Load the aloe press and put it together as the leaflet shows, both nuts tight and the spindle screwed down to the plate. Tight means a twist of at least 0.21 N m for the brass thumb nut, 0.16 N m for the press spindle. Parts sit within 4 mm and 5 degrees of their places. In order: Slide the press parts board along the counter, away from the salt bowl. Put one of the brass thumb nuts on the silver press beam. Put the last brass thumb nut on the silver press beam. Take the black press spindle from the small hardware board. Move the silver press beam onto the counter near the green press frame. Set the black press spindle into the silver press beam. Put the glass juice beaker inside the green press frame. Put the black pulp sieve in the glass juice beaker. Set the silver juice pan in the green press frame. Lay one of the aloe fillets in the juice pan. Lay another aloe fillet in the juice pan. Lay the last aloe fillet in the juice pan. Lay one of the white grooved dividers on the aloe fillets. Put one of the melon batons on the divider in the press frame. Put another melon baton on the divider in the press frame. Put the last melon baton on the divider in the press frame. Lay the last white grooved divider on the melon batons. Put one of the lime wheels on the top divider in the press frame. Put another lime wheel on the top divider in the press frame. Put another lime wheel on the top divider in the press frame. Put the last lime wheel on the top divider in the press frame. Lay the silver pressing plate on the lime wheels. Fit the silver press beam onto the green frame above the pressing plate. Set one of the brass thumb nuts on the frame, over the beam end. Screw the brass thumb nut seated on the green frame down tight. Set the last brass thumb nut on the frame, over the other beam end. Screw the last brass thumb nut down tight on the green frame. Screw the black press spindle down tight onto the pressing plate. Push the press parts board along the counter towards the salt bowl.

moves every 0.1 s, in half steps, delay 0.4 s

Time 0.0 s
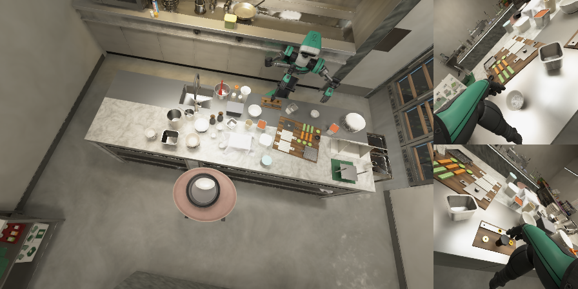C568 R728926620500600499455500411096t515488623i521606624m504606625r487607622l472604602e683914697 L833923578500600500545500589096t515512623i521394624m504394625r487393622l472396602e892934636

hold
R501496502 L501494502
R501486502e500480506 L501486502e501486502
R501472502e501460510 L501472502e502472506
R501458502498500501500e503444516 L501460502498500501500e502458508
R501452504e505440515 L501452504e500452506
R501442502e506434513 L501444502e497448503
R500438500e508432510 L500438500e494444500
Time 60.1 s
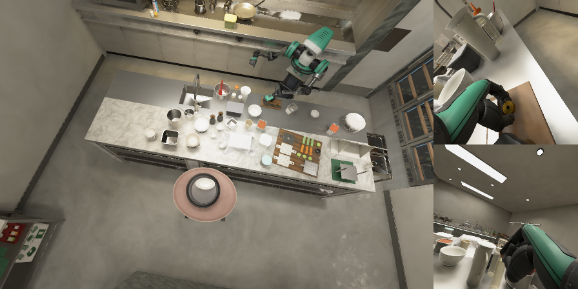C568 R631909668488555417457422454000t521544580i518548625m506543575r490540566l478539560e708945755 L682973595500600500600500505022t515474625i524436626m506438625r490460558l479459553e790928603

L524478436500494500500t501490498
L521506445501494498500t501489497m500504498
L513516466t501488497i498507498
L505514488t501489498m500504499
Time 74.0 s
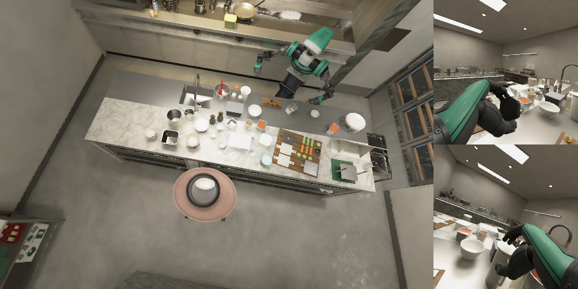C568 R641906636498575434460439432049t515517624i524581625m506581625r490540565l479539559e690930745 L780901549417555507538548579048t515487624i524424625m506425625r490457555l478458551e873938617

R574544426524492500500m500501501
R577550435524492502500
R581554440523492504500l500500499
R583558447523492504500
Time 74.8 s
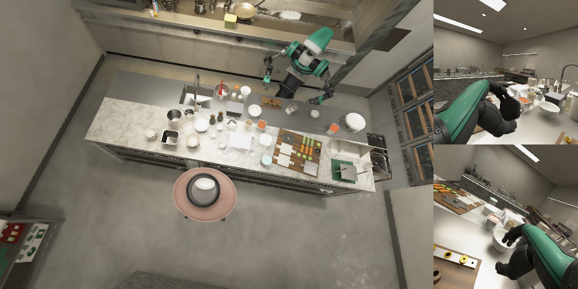C568 R672924604504593464469466411044t515517624i524576625m506576625r490540567l479539560e687928719 L780901549417555507538548579048t515487624i524424625m506425625r490457555l478458551e873937617

R568570443524490505500
R561570436524490505500
R555572436523492507500
R539576452519494506500
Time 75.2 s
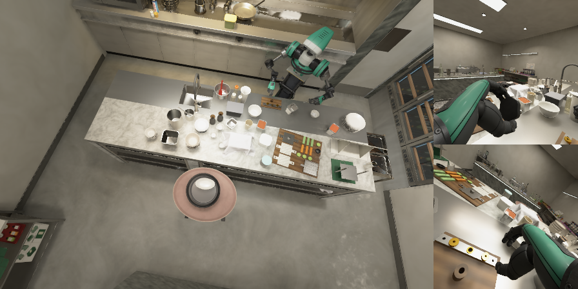C568 R688938595504598480475481405044t515517624i524576625m506576625r490540567l478539559e691930707 L780901549417555507538548579048t515487624i524424625m506425625r490457555l478458551e873937617

R522576471510496504500
R506562490
R501544498
R499522502
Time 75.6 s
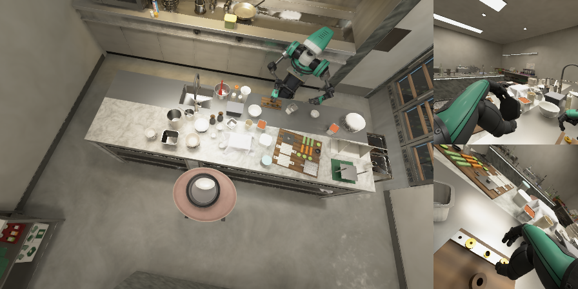C568 R700953583501600497482497402044t515517624i524576625m506576625r490540567l478539559e698928692 L780901549417555507538548579048t515487624i524424625m506425625r490457555l478458551e873937617

hold
hold
hold
hold
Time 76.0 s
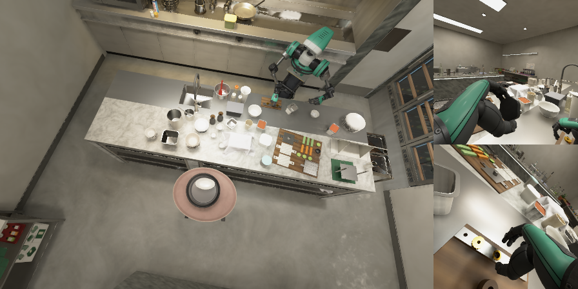C568 R702964581500600500483500401044t515517624i524576625m506576625r490540567l478539559e703930688 L780901549417555507539548579048t515487624i524424625m506425625r490457555l478458551e873938617

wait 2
R499514502500502500500
R496528502
R496536502
R496532499
R498530499
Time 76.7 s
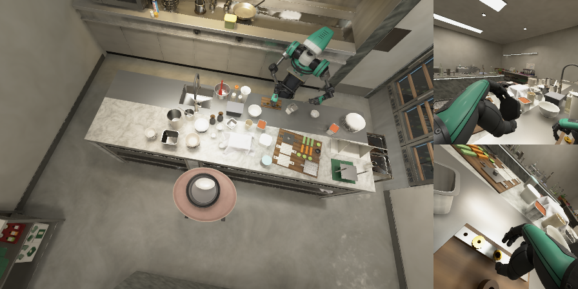C568 R702964581500600500483500401044t515517624i524576625m506576625r490540567l478539559e703931689 L780901549417555507538548579048t515487624i524424625m506425625r490457555l478458551e873938617

R500526500
R502516501
hold
hold
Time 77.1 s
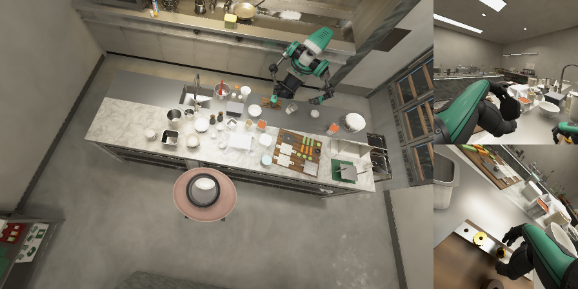C568 R701971581500600500482500402044t515517624i524576625m506576625r490540567l478539559e704933689 L780901549417555507538548579048t515487624i524424625m506425625r490457555l478458551e873938617

Rt500505500i500495500m500495500
hold
Ri500495500m500495500
Rt500505500i500496500m500495500
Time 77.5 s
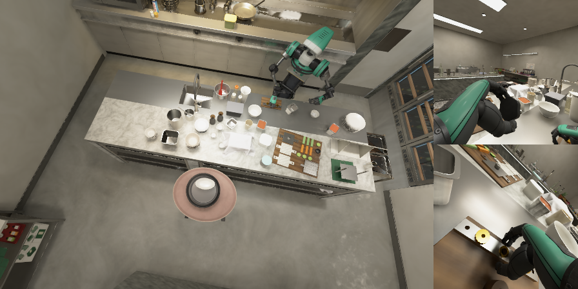C568 R701974581500600500482500402044t515517624i524576625m506576625r490540567l478539559e704934690 L780901549417555507538548579048t515487624i524424625m506425625r490457555l478458551e873938617

Rt500505500i500496500m500495500
Rt500505500i500496500m500498500
Rt500506500i500501500m500500499
Rt500506500i500501500m500501500
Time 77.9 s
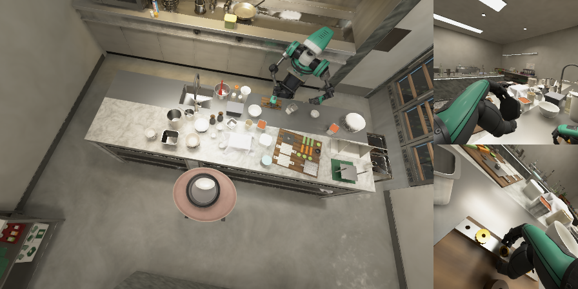C568 R701974581500600500482500402036t515520624i524571625m506571625r490540567l478539559e704934690 L780901549417555507538548579048t515487624i524424625m506425625r490457555l478458551e873938617

Rt500507500
Rt500507499
Rt500508499
Rt501510497i500496499m500495498r500500499
Rt502523493i499489497m500489496r500500497l501501498
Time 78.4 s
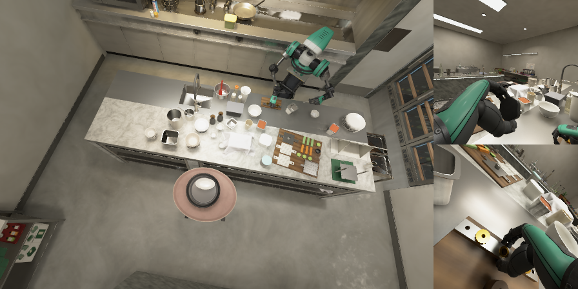C568 R701974581500600500482500402031t515523625i524570625m506570625r490540567l478539559e704933689 L780901549416555507538548579048t515487624i524424625m506425625r490457555l478458551e873938617

Rt504534487i498483495m500484494
Rt504536485i498483495m499483493r500500497l501500497
Rr500500497l500500498
Rr500500497l500500498
Rr500500497l500500498
Rr500500497l501501498 Lt503477497i500511499m499511498
R498500499
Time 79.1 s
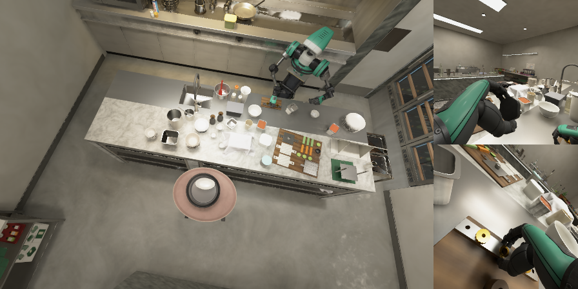C568 R701974581500600500482500402026t515527624i524568625m506568625r490540563l479540557e704934689 L780901549417555507538548579048t515487624i524424625m506425625r490457555l478458551e873938617

R498486499r500501497l500501498
R498468499
R498452499
R502444501i498483495r500501499l500501498
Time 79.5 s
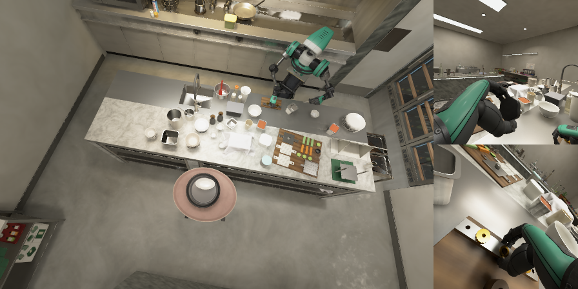C568 R701974581500600500482500402026t515527624i524568625m506568625r490540560l479540554e704934690 L780901549417555507538548579048t515487624i525423625m506425625r490457555l478458551e873938617

R502432501
R502418501
R500410500r499501499
R500404500
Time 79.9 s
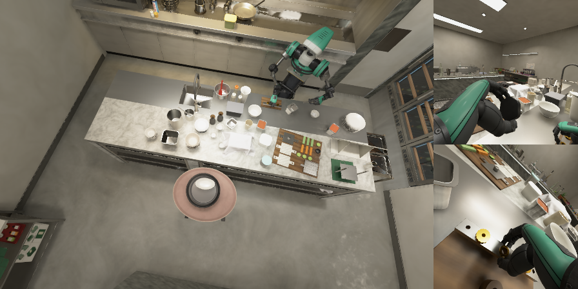C568 R701968581500600500482500402026t515528624i524568625m506568625r490541557l478541552e704932689 L780901548417555507539548579048t515487625i525424626m506425626r490457555l478458551e873938617

R501400498e486454480
R502398501
R502400501
R502400501
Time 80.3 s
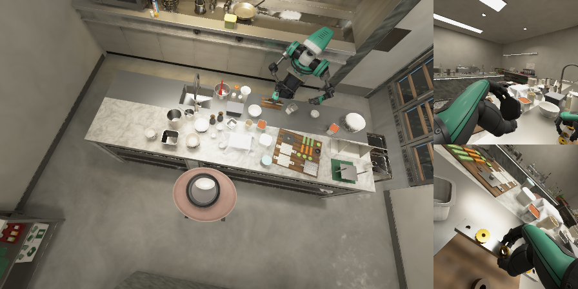C568 R701953581500600500482500402026t515528624i524569625m506568625r490542556l478542551e701928687 L780901549417555507539548579048t515487625i525424626m506425626r490457555l478458551e873937617

R500400500
R500400503
R498402509
R493406520502504501500e488448492
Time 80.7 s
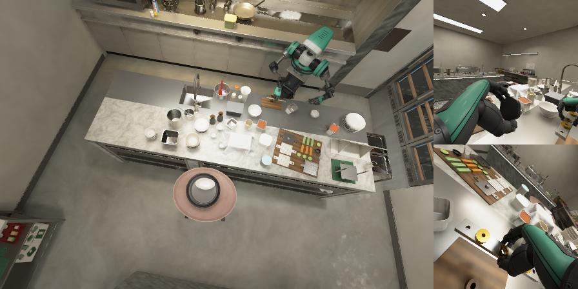C568 R701933581500600500482500402026t515528624i524568625m506568625r490542556l478542550e699919684 L780901549417555507539548579048t515487625i525424626m506425626r490457555l478458551e873937617

R483424544502514501500e469456521
R475444568500526500500e459478541 L499498504501500498500t501477496i498511498
R469470585500534500500e459500554 L485496514501500490500
R467488590501534498500 L469498526498498477500
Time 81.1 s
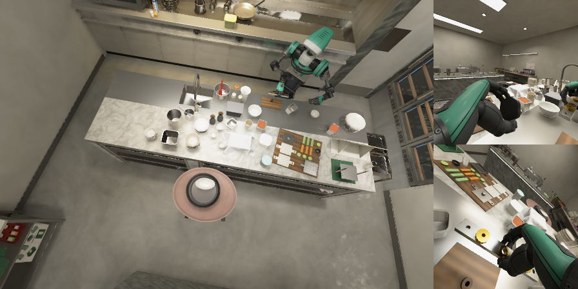C568 R701914582500600500482500402026t515528624i524569625m506568625r490542556l478542550e698910679 L780901548417555507538548579048t515487625i525424626m506425626r490457555l478458551e873937617

R466498592501534498500 L450496539497498463500
R467498590501532498500 L438498550498496453500
R472498576500526500500 L440496548498496453500
R477498560502520501500 L448498542497496461500
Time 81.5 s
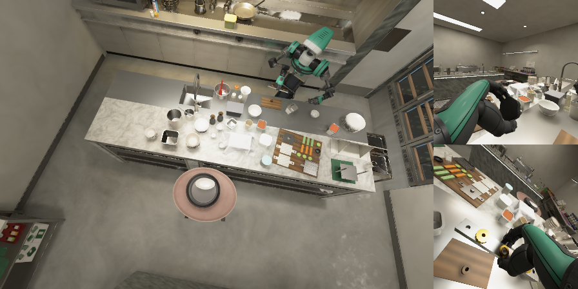C568 R696905595499600500465499406026t515528624i524569625m506568625r490542556l478542550e692905685 L778901550419558508540546579048t515487624i524424626m505425626r490457555l478458551e874936616

R481500550503518500500e481494537 L453498536497498466500
R484498547503518500500e476482546 L457498534499498467500
R484498547501516498500t503534486i497482494r500501500e475478550 L463498531499496467500e487284484
R484496547500516500500e479478548 L464498530498496469500e463298500
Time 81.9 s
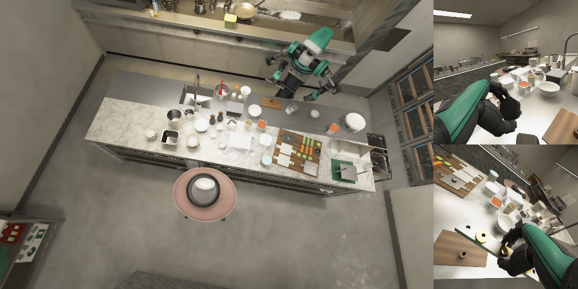C568 R690905611500600499447499415026t515528624i524569625m506568625r490542556l478542550e686908697 L767902559440580505551533580048t515487624i524424626m505425626r490457555l478458551e878919604

R485498545500516500500e481478547 L458498533499498470500e439342500
R483496544500516500500e482476548 L456498533499498470500e425380498
R479496555501520498500e482472561 L449500538499498465500e401392499
R474496567501524498500e484466573 L441502544497498458500e377392505
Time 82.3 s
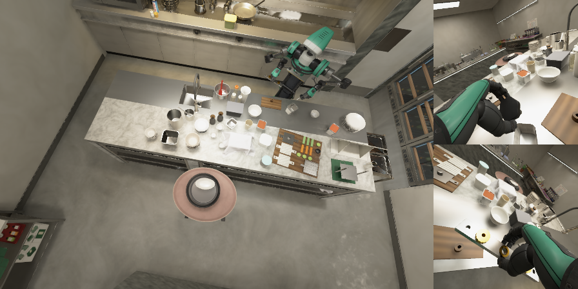C568 R687905619500600500438500421026t515528624i524569625m506568625r490543556l478542550e682906705 L761903564457590503555523580048t515487624i524424626m505425626r490457555l478458551e878883597

R475494566500522500500e488466569 L445500542499498462500
R481496552500516500500e495476551 L457500534498498472500e411450505
R492498530501510498500 L480500517499498486500e452482501
R501494508 L496498505
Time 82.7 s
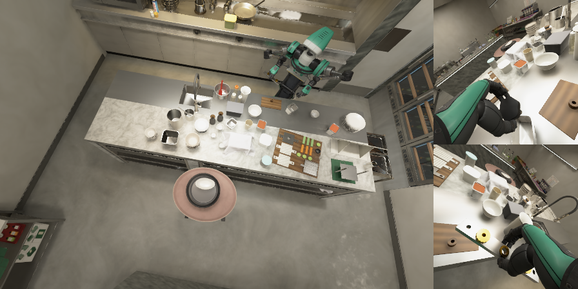C568 R682905631500600500428500431026t515528624i523569625m505568625r490543556l478542550e678902716 L751904572482598501557509581048t515487624i524424626m505425626r490457555l478458551e863855597

hold
hold
hold
hold
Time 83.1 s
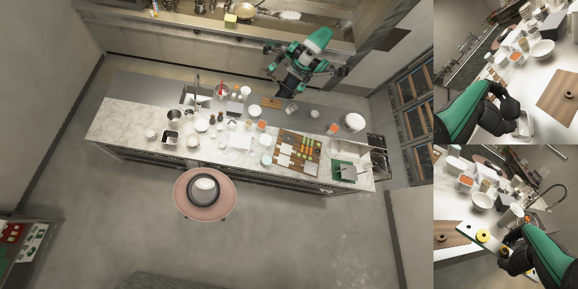C568 R678905640500600500421500439026t515528624i523569625m505568625r490543556l478542550e677897727 L744905578500600500557500582048t515487624i524424626m505425626r490457555l478458551e844843598

hold
hold
L503498500
R503496500t502534486i499482494
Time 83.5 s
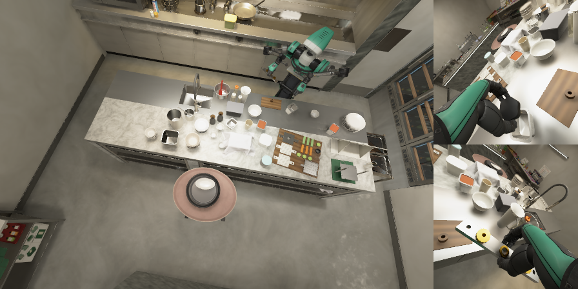C568 R679905639500600500421500439026t515528624i523569625m505568625r490543556l478542550e677897727 L744905577500600500557500582048t515487624i524424626m505425626r490457555l478458551e844843598

hold
hold
R500496503
hold
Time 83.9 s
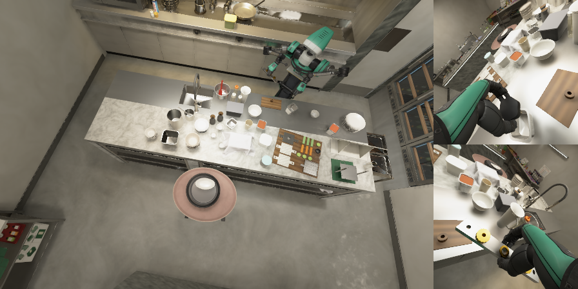C568 R679905639500600500421500439026t515528624i523569625m505568625r490543556l478542550e677897727 L744905578500600500557500582048t515487624i524424626m505425626r490457555l478458551e844843598

L502496501
R503488500e502500494 L502488501e500486506
R502472501499500502500e505496488 L503474503e498466511
R502452501e509486484 L502456501e497446516
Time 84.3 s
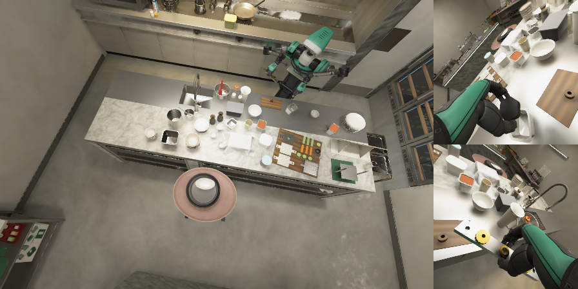C568 R679905640500600500421500439026t514528624i523568625m506568625r490543556l478542550e677897727 L744905578500600500557500582048t515487624i524424626m505425626r490457555l478458551e844843598

R503442503e509476481 L503444503e497438516
R503442503e509472481 L502442501e497438513
R502446501e509470484 L502448501e496442510
R498450499e507470485 L500454500e496446507
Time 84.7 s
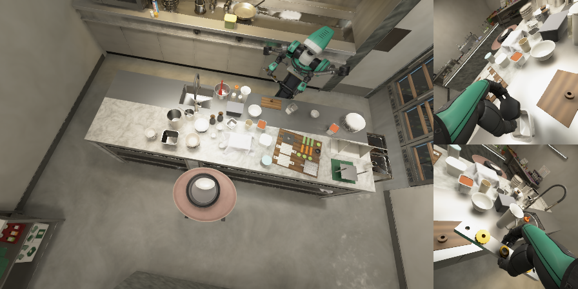C568 R679901639500600500421500439026t514528624i523568625m506568625r490543556l478542550e677897726 L744901578500600500557500582048t515487624i524424626m505425626r490457555l478458551e844841599

R500456497e508472488 L500458500e498450506
R501462498e508476488 L500462500t500477496i498512498m501511497e496452505
R503470500e508484491 L500472500e496454502
Re508498491 L503486500e496472502
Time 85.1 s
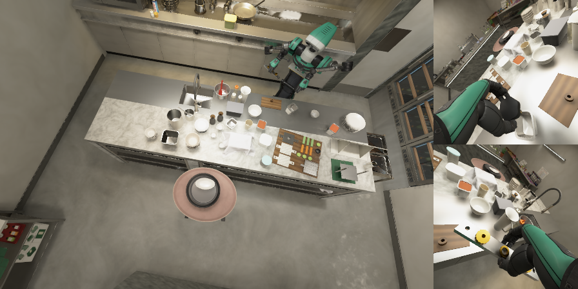C568 R679890640500600500421500439026t514528624i523568625m506568625r490543556l478542550e679892722 L745890578500600500557500582048t515487624i524424626m505425626r490457555l478458551e844828602

hold
L502502501
hold
hold
